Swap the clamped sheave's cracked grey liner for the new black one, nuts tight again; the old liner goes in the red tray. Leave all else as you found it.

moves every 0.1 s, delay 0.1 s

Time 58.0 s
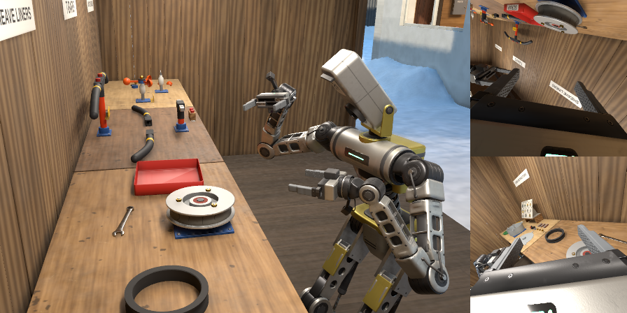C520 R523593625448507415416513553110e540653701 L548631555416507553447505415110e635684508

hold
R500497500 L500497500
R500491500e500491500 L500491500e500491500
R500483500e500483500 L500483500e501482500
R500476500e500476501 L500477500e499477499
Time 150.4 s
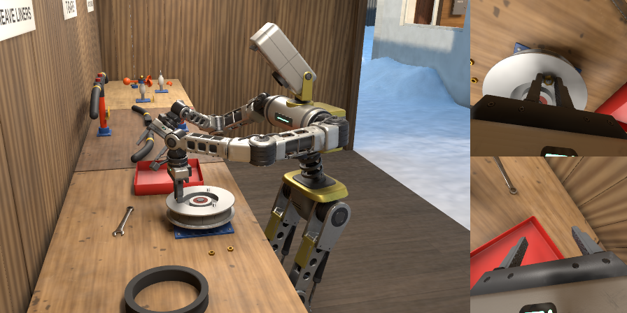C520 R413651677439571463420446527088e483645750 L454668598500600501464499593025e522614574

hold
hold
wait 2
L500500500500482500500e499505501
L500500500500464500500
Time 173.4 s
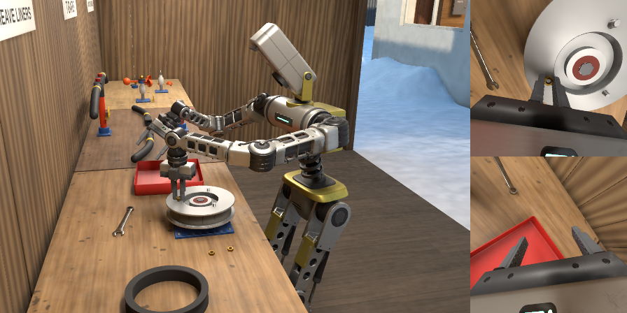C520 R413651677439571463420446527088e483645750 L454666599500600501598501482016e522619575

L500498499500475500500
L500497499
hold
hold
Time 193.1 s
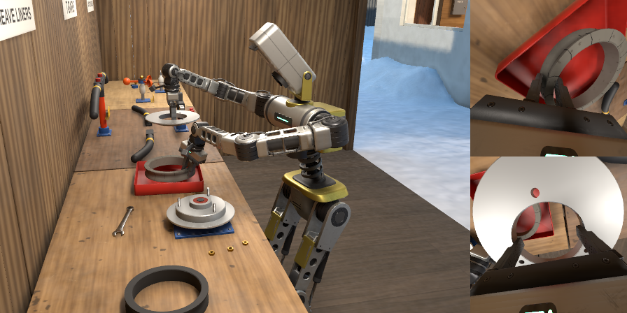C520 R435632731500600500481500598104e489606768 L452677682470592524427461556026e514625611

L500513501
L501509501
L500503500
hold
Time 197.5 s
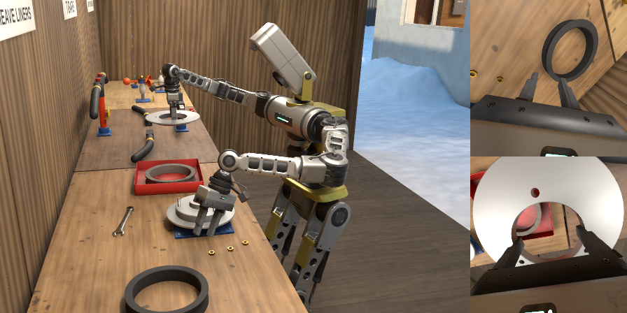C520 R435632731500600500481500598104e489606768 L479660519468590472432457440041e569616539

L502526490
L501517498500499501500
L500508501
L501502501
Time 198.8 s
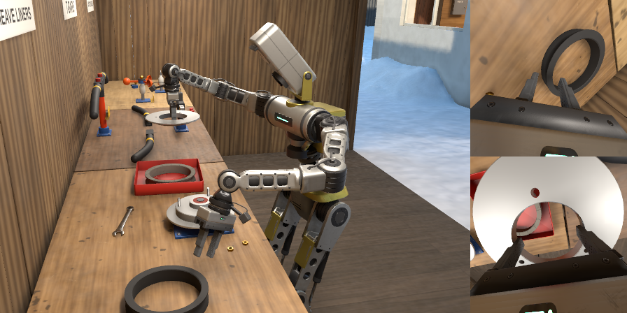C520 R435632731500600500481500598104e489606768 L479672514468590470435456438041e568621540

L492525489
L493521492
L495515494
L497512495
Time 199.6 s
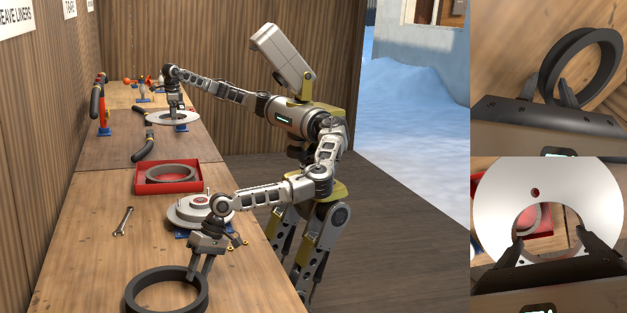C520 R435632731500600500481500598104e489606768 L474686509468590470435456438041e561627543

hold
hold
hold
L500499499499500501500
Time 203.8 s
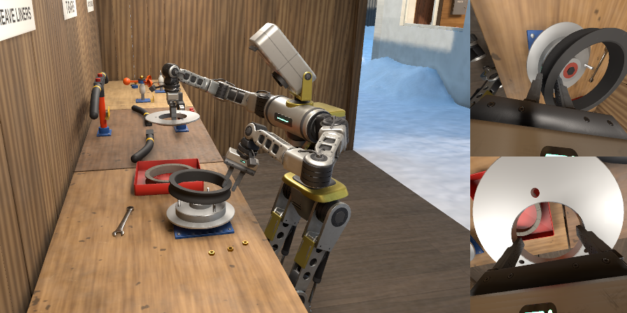C520 R435632731500600500481500598104e489607768 L496658602458591500409458502025e560618542

L500507500500500497500
L500509500501500497500
L501509499501500498500
L501509500
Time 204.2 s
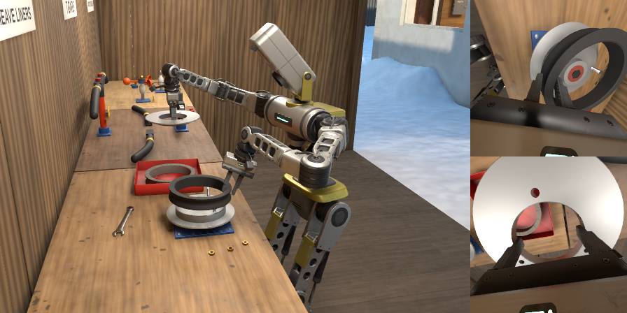C520 R435632731500600500481500598104e489607768 L496662601465594501406465502025e558620543

L500508500
L500504500
L500501500
L501499500
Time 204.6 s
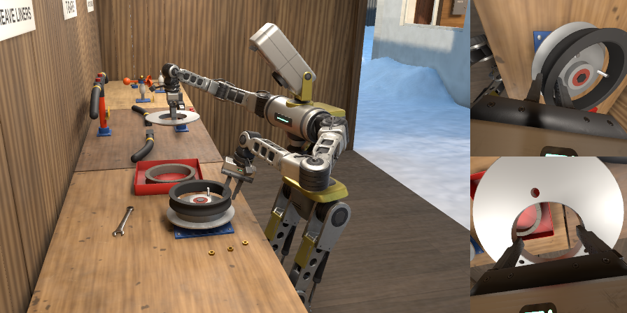C520 R435632731500600500481500598104e489607768 L496666601466594501406466502025e558622543

hold
hold
hold
L500499500500500501500
L500501500499500500500
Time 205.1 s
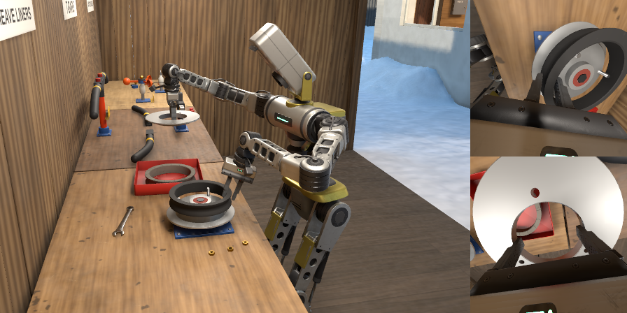C520 R435632731500600500481500598104e489607768 L496667601466594501406466502025e558622543

L501503500
L501504500
L501504500
L500503500
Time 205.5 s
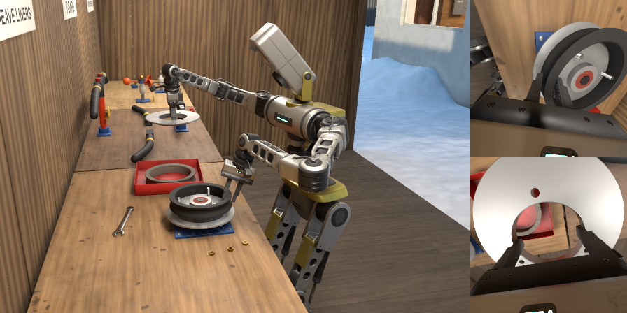C520 R435632731500600500481500598104e489607768 L497669601468595500405468502025e558622544

L500503500
L500504500
L500504500
L501503500
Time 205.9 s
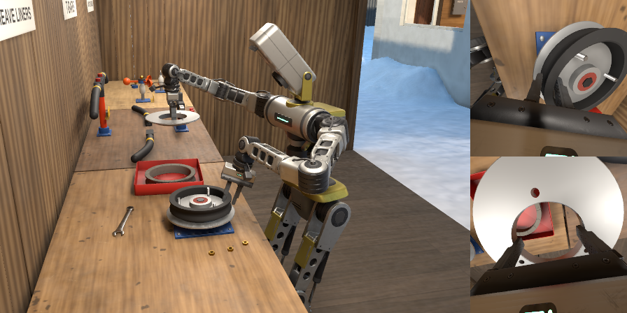C520 R435632731500600500481500598104e489607768 L496671602468595500405468502025e558624544

L501503500
L500503500
L500504500
L500504500
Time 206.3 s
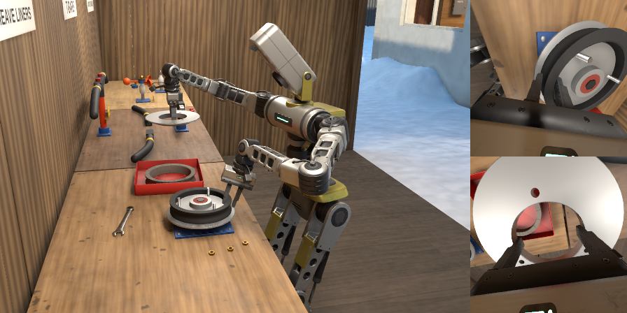C520 R435632731500600500481500598104e489607768 L496674602468595500405468502025e558625544

L501502500
hold
hold
L501498500
hold
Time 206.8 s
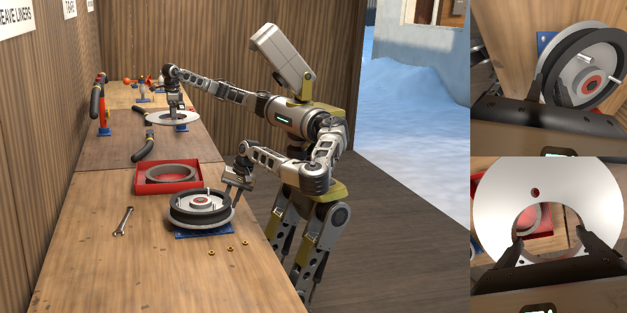C520 R435632731500600500481500598104e489607768 L496674602468595500405468502025e558625544

hold
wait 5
L501500500500500500516
hold
hold
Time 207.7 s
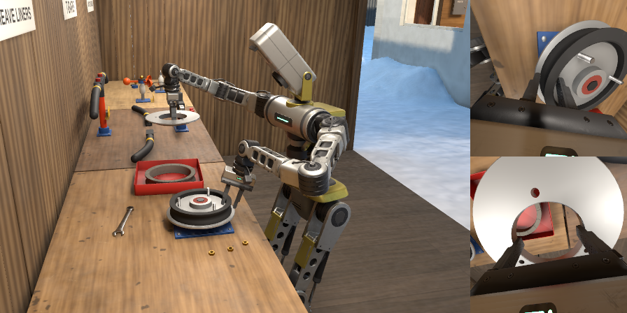C520 R435632731500600500481500598104e489607768 L497674602468595500405468502041e558625544

hold
L501498499
L504489499
R502497496 L507477499500499499500
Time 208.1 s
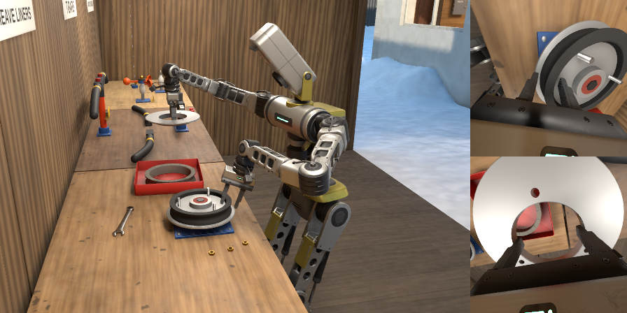C520 R435632731500600500481500598104e489607768 L497673602468595500405468502041e558625544

R507499482 L508465497500498499500
R511501466 L509462491501494499491
R514503454 L512477473503482496500
R516504449 L514494457505471494500
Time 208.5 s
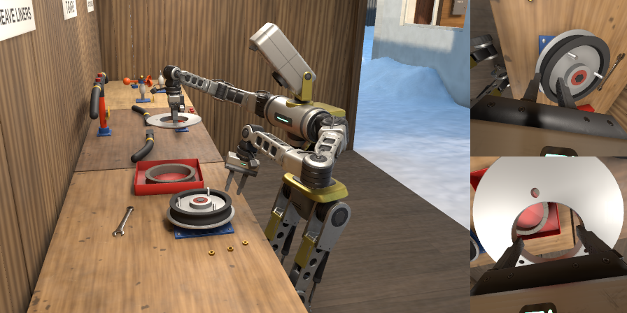C520 R438634721500600500481500598104e487607766 L500659598469595499405469494032e560619543

R517504448 L515502450506466493500
R517503448 L515503449506465493500
R517504449 L515503450505465493500
R516504448e480494471 L515504451505466492500
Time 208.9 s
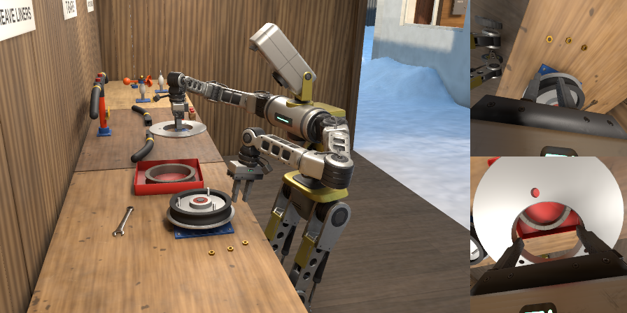C520 R444637698500600501481499598104e479607758 L506660577482598495418482446032e573617539

R517504448e480493467 L515503451505466492500
R516503449e481496465 L514502453505467493500
R516504449 L513502459505471494500
R516504449 L510502466504476495500
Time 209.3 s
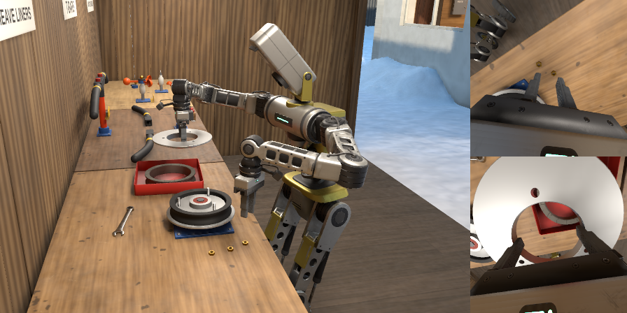C520 R451640676500600500481500598104e470605744 L512661556496600497454496411032e582617537

R517504448 L507501477502483497500
R517504448 L505501487501490498500
R516504449 L502500494
R516504449
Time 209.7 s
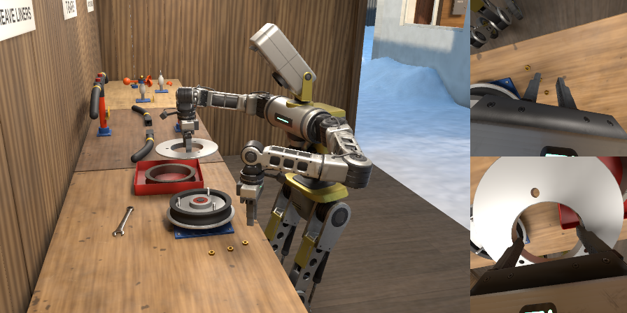C520 R458643653500600501481499598104e463605725 L515662547501600500475501403032e585616537

R516504449
R517504449
R516504449
R516504449
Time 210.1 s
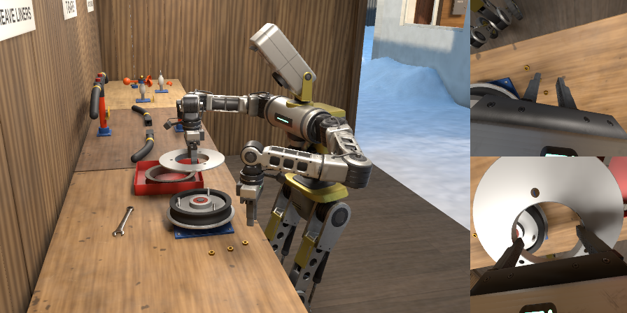C520 R464647630500600501481499598104e462605703 L514662547501600500474500403032e585616537

R516504449
R515507451
R512517459499499501500
R509526471
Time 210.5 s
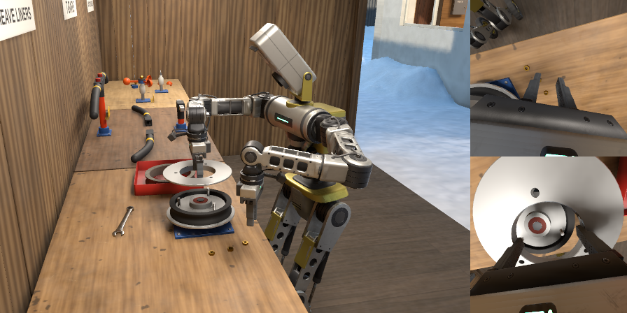C520 R471651608500600501481499598104e468605681 L514662547501600500474500403032e585616537

R504524485
R501517496
R499508501
R499502501
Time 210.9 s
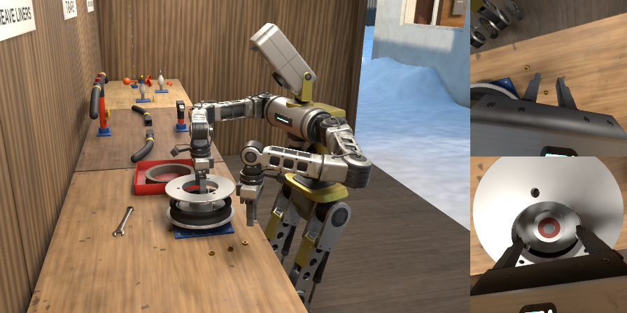C520 R473662602500600500480500598104e472611674 L514662547501600500474500403032e585616537

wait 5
L501500501
hold
L500500501
hold
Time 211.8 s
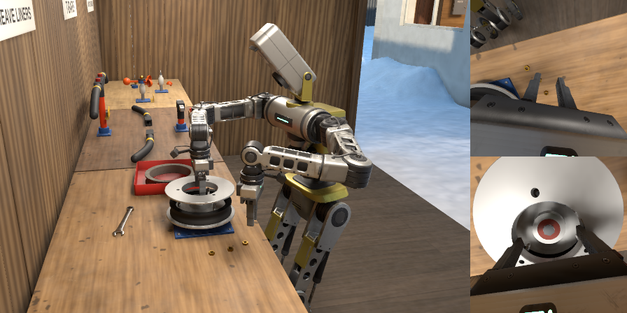C520 R472662602500600500480500598104e471611674 L514662547501600500474500403032e585616537

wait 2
R501498500
R501500501
R501502501
R501503501
R501502501
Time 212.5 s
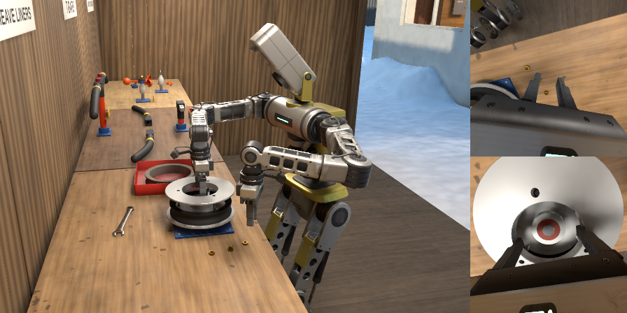C520 R472664602500600500480500598104e471612674 L514662547501600500474500403032e585616537

R501502501
R500502500
R500503500500500499500
R501502500
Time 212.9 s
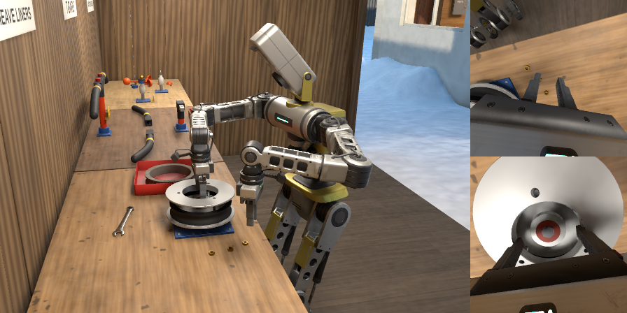C520 R473666602500600500480500598104e471613675 L514662547501600500474500403032e585616537

R501502500
R500502500
R500502500
R501502500
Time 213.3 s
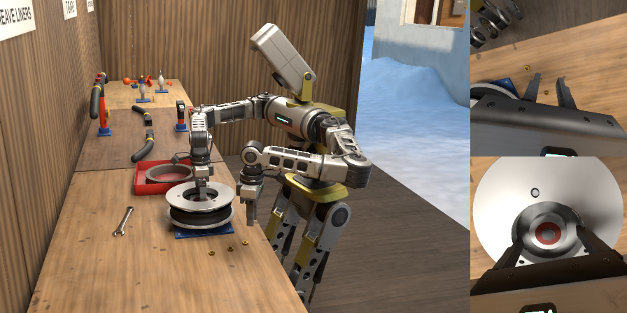C520 R473669602501600500480500598104e471615675 L514662547501600500474500403032e585616537

R501502500
R500502500
R500501500
R501502501
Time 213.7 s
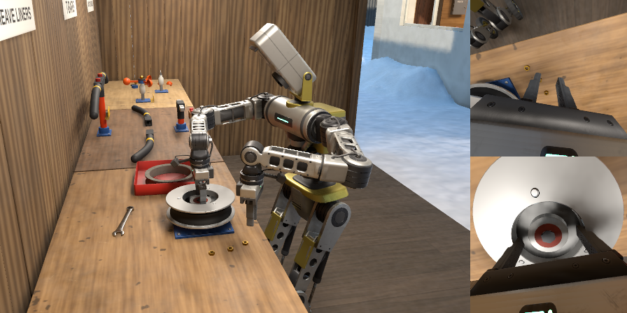C520 R473671602501600500480500598104e471616675 L514662547501600500474500403032e585616537

R501502501
R500502500
R500502500
R500501500
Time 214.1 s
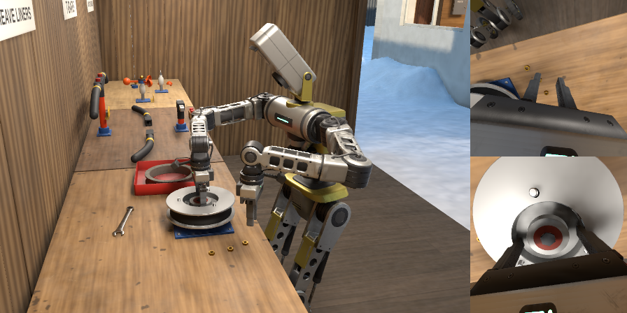C520 R473673602500600500480500598104e471617675 L514662547501600500474500403032e585616537

R500501500
hold
hold
R500501500500500500490 L498507509
R500499500500499500490 L496515519e496501500
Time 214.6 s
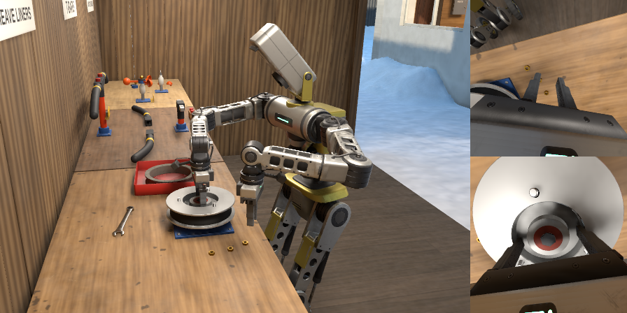C520 R473673602500600500480500598104e472617674 L514662547501600500474500403032e585616537

R500488500500500500495 L493522527
R499475502500499500496 L492525532
R491469511500495503500 L493528531
R483469521500491506500 L494528525
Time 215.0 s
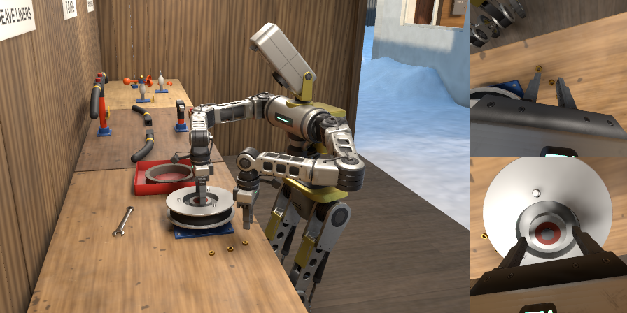C520 R472666603499600500479500598090e471614675 L512672560501600500474500403032e581619538

R474479532500487510500 L497524515
R468490539501483512500 L499518506
R465496542501482513500 L500510501
R465496542501482513500 L500504500
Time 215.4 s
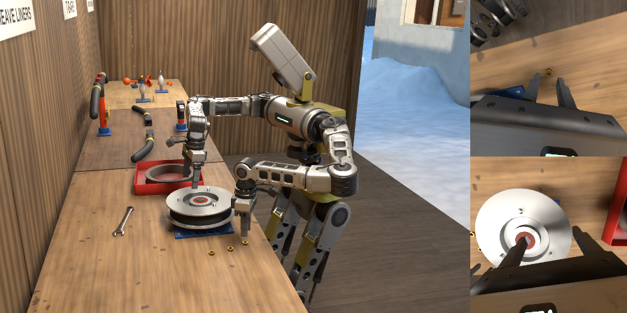C520 R460658618484599499458494591090e465608688 L511682565501600500474500403032e577623539

R466496542501482513500
R466495541501482514500
R466495541501482514500
R466495541500482513500
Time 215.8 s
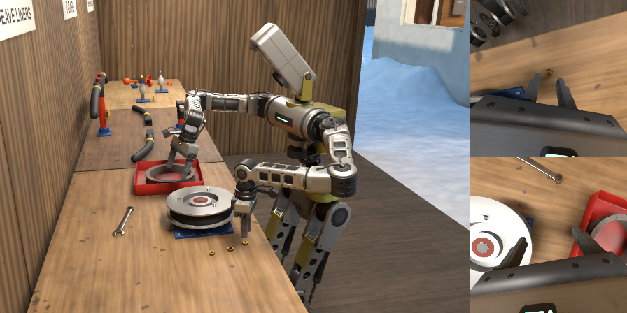C520 R446656636465593493438482576090e462605710 L511682565501600500474500403032e577624539

R466495541500482513500
R466495540501482513500
R466495540501482513500e516502551
R467495540501482513500e520503550
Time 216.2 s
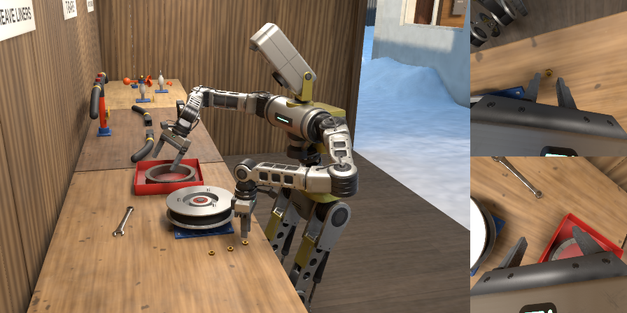C520 R431654655450585482424468556090e466606733 L511682565501600500474500403032e577624539

R468494540501482513500e524504549
R469495538501483513500e525503542
R474496531500486511500e522504533
R481496523500489508500
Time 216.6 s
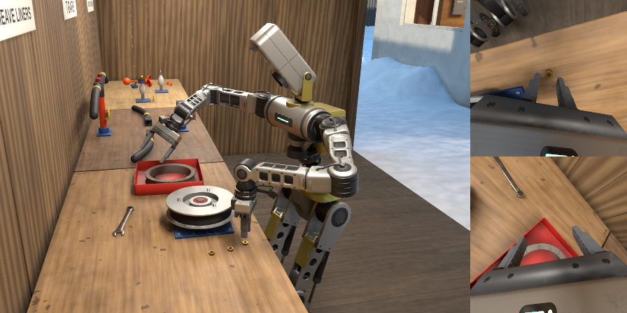C520 R418652672441575469420452535090e476607754 L511682565501600500474500403032e577624539

R488497515501493505500
R493499508500496503500 L500501500
R497500503
R499500502
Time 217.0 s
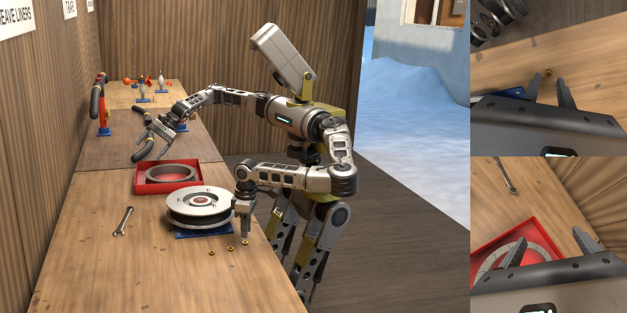C520 R413651678439571463420446527090e481609761 L511682565501600500474500403032e577624539

hold
hold
L499508500
L499515500500500501500
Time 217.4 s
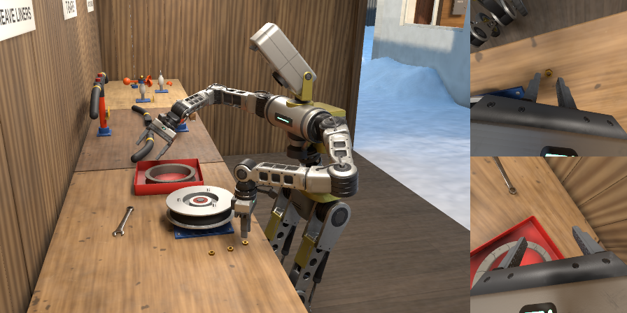C520 R413651678439571463420446528090e482609761 L511683565501600500474500403032e577624539

L500517500
L500514500
L500512500
L500509500
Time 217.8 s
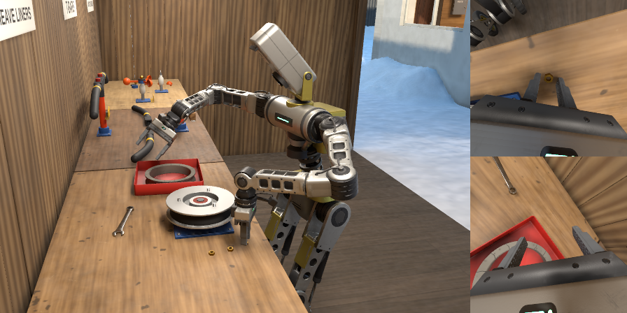C520 R413651678439571463420446528090e481609761 L510689565500600500474500403032e577626539

L500505500
hold
hold
L500500500499499500476
hold
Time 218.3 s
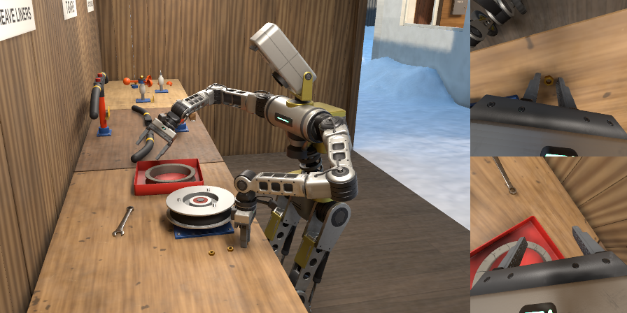C520 R413651678439571463420446528090e481609761 L510691565500600500474500403032e577627539

L500499500500500500500
hold
hold
hold
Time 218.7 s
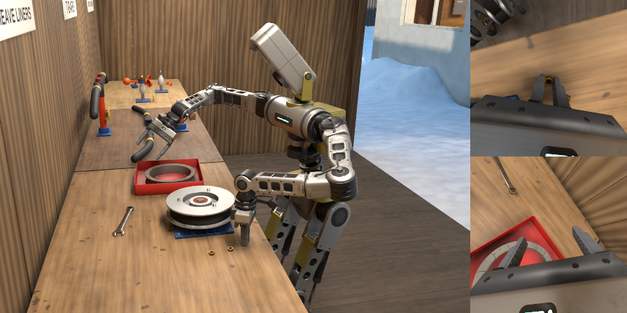C520 R413651678439571463420446528090e481609761 L510691565500600500475500403016e577627539

L500487500
L500472500
L500458500
L499451500500499500500
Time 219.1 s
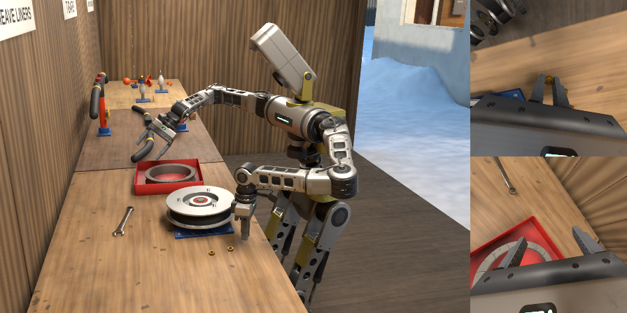C520 R413651678439571463420446528090e481609761 L511683565500600500475500403016e577625539

L495448502500494500500
L489452506500486500500
L477466514500470499500e469488504
L466482520501455499500
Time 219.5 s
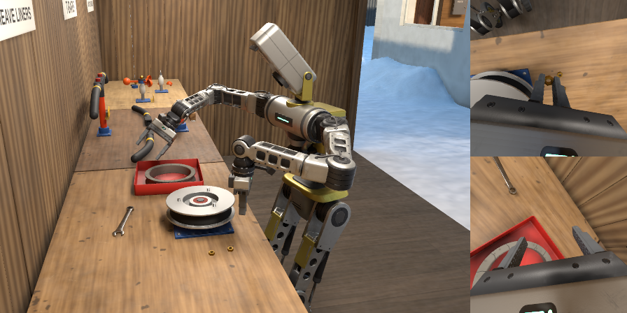C520 R413651678439571463420446528090e481609761 L507662567499600499491499400016e574618538

L460494522500449500500
L459499523500447501500
L459501523500446501500
L459501523500446501500
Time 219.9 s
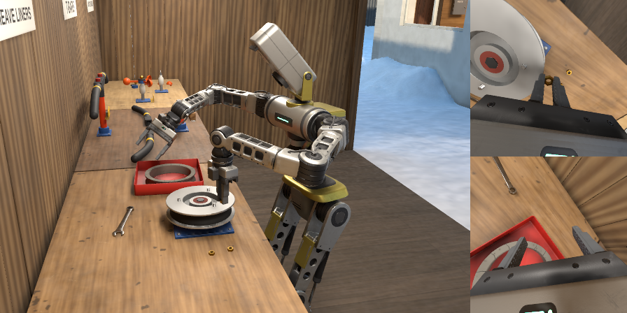C520 R413651678439571463420446528090e481609761 L490659577500600500563500422016e555617544

L459500523500446500500
L459500523500446501500
L459500523500447501500
L460501522500447501500
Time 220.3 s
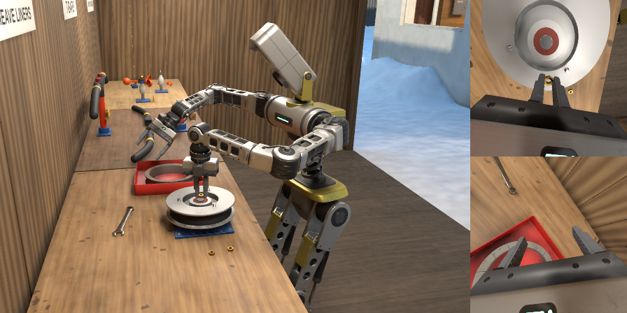C520 R413651678439571463420446528090e481609761 L472659588500600500600500492016e538617556

L463500521500450500500
L466500519500455500500
L475500514499466501500
L484501509499478501500
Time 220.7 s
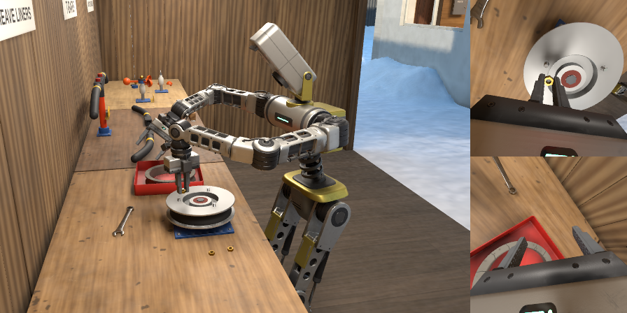C520 R413651678439571463420446528090e481609761 L457659597501600500581500559016e524616571

L492502503500489501500
L497502501
hold
hold
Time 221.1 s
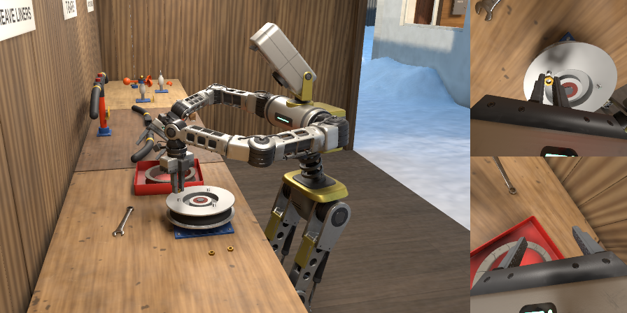C520 R413651678439571463420446528090e481609761 L454660599499600500572501570016e521615576

hold
L501502500
L501504499
L501505499
L501505500501500499500
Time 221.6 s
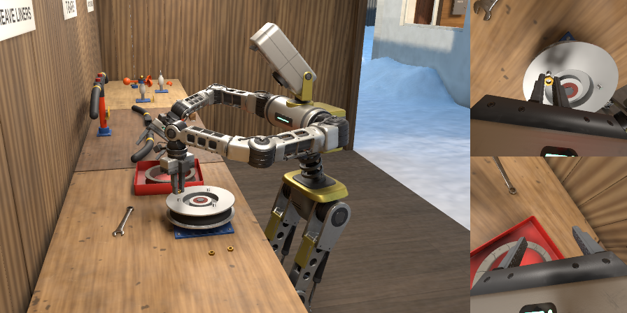C520 R413651678439571463420446528090e481609761 L454661598500600500572501570016e522616576

L501505500
L500505500
L500506500
L500506500
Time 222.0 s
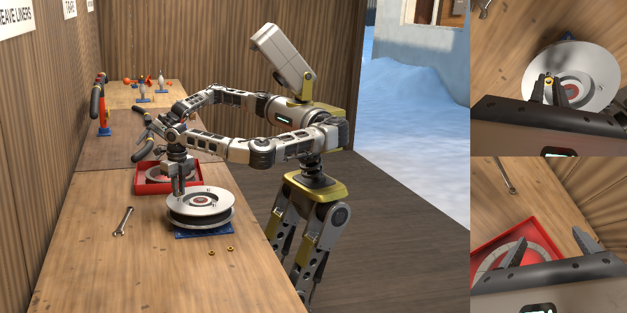C520 R413651678439571463420446528090e481609761 L454663598500600500572499570016e522617575

L500505500
L500505500
L500506500
L500506500
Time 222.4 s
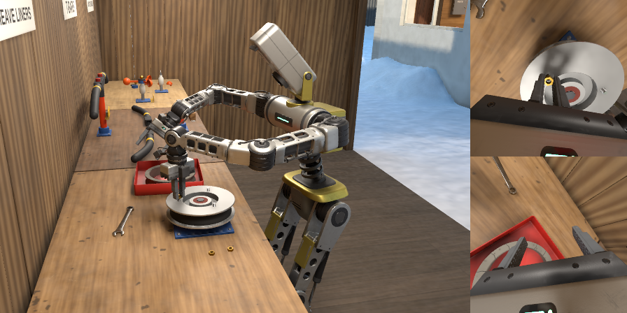C520 R413651678439571463420446528090e481609761 L454666599500600500572499570016e522618575

L500505500
L501502500
hold
hold
L501501500500517500500
